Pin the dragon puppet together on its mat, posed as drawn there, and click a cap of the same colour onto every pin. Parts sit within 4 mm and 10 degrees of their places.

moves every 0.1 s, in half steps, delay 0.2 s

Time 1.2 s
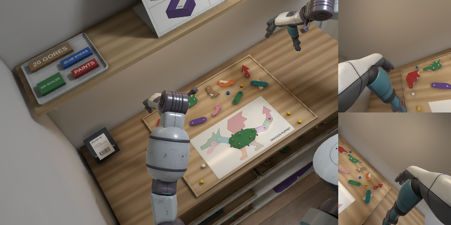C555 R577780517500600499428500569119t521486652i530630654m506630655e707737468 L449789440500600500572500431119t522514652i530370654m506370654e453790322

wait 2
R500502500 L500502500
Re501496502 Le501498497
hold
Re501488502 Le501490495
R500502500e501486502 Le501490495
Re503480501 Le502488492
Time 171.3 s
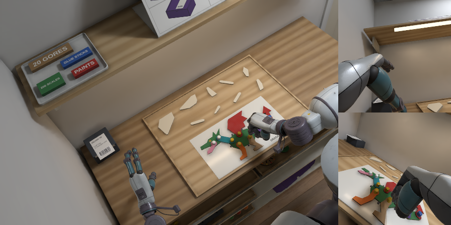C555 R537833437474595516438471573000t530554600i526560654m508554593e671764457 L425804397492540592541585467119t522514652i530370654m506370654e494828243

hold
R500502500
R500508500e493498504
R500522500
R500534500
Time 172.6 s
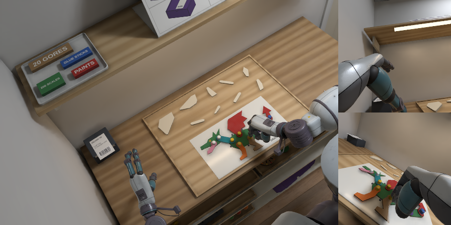C555 R537837437473595516438470573000t530554600i526561654m508554593e671765457 L425805397492540591542585467119t522514652i530370654m506370654e495828243

R521498539
R518508534i500501500
R509520523
R501534509
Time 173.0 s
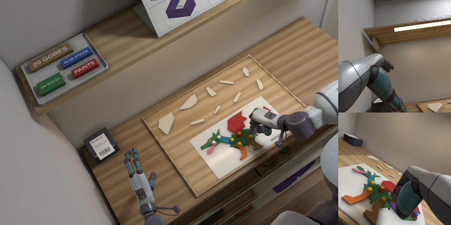C555 R540834444474595516438471573000t530554600i526559653m508554593e675760457 L425804397492540592541585467119t522514652i530370654m506370654e494828243

R499540503
R503538501
R503538498i499503501
R503534501498500497500
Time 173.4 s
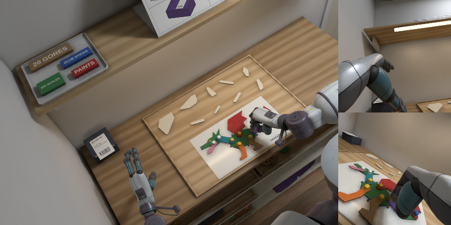C555 R540837446473595517438470572000t530554600i526558653m508554593e677760456 L425804397492539592541585467119t522514652i530370654m506370654e494828243

R501504502
R505476501i500499500e503482505
R527472507e527466495
R554480512e553454480
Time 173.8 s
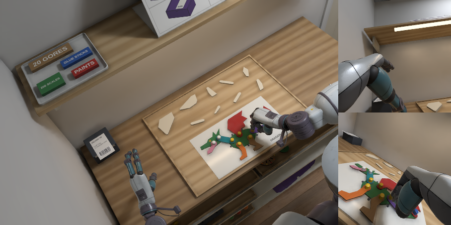C555 R541837445474595516438471572000t530555600i525562654m508554593e677760456 L425805396492540591542585467119t522514652i530370654m506370654e495828243

R567496512i500499500
R562508510
R535522507
R510536506
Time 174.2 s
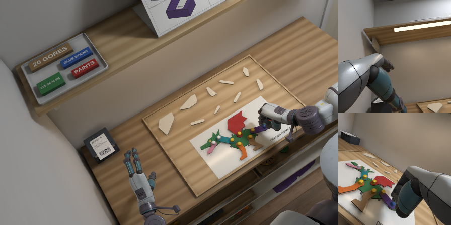C555 R552834448474595516438471572000t530555600i526561654m508554593e686752453 L425804397492539592541585467119t522514652i530370654m506370654e494828243

R498540504
R501540502
R503538501
R502534503
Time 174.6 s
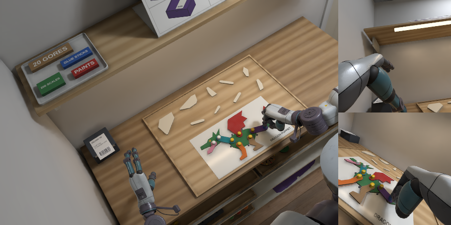C555 R554837449473595517438470572000t530554600i526559653m508554593e689751451 L425804397492539592541585467119t522514652i530370654m506370654e494828243

R500504504
R503476505
R513472527
R529480546
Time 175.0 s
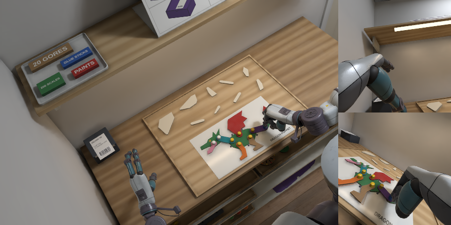C555 R555837449474595516438471572000t530554600i526560654m508554593e690750450 L425805397492540591542585467119t522514652i530370654m506370654e495828243

R537498550
R531506545
R517522529
R505536513
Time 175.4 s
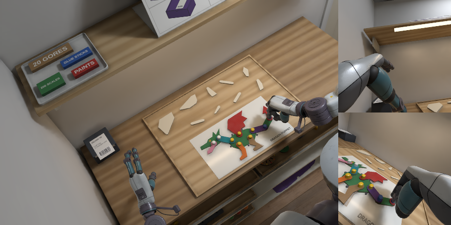C555 R560834458474595516438471573000t530554600i526560654m508554593e695744448 L425804397492539592541585467119t522514652i530370654m506370654e494828243

R499540503
R501538502
R503538501
R503532501
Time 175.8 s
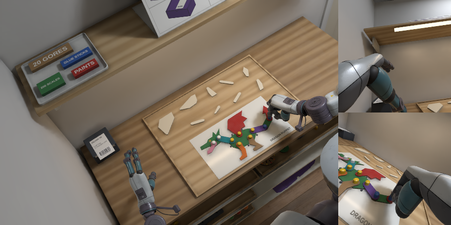C555 R561838461473595517438470572000t530554600i526559653m508554593e696744447 L425804397492539592541585467119t522514652i530370654m506370654e494828243

R501504502
R500476500
R497472499
hold
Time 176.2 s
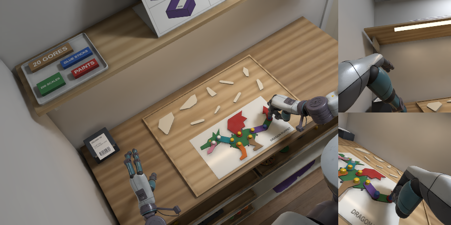C555 R562837460474595516438471573000t530554600i526560654m508554593e697744447 L425805397492540591542585467119t522514652i530370654m506370654e495828243

hold
hold
hold
hold
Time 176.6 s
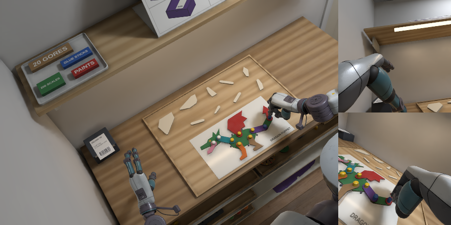C555 R561834460474595516438471573000t530554600i526560654m508554593e698742446 L425804397492539592541585467119t522514652i530370654m506370654e494828243

hold
R502484499
R502466499
R507440500
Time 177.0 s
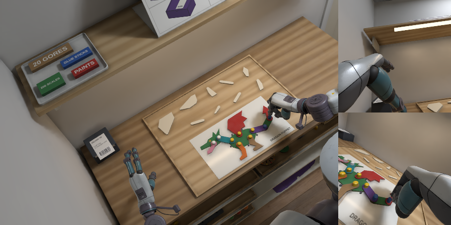C555 R561834460474595516438471573000t530554600i526560654m508554593e698742446 L425804397492540592541585467119t522514652i530370654m506370654e494828243

R516428504
R539436512
R557456518
R557480518
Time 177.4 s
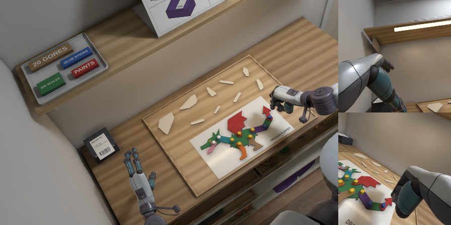C555 R564821461474595516438471573000t530554600i526560654m508554593e702736443 L425804397492539592541585467119t522514652i530370654m506370654e494828243

R542494512500500500500
R521502508
hold
hold
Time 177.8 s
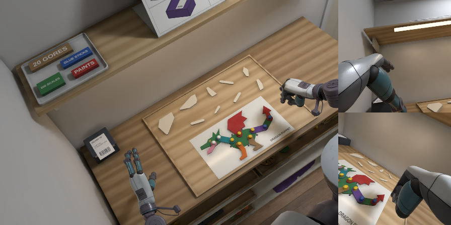C555 R574816464474595516438471573000t530554600i526560654m508554593e710726435 L425804397492539592541585467119t522514652i530370654m506370654e494828243

hold
hold
hold
Rt500501502i500503501m500500501
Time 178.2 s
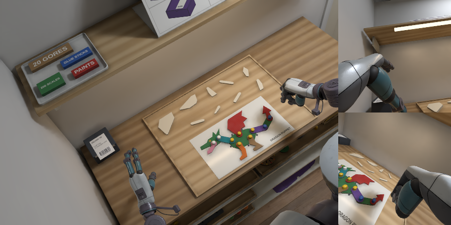C555 R574817465474595516438471573000t530554600i526560654m508554593e711725435 L425804397492540591541585467119t522514652i530370654m506370654e494828243

R500502500t499498521i498518504m499501514
Rt495477546i499542505m498513538
Rt493449549i503553501m498548555
Rt494438528i504546497m498571543
